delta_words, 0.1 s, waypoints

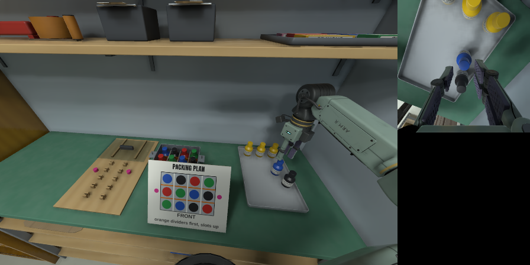R 346 404 397, 0 100 0, 91 0 41, 38. Base. Camera 527, 0 60 80, 100 0 0

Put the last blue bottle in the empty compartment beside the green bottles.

R down 25 B500499500
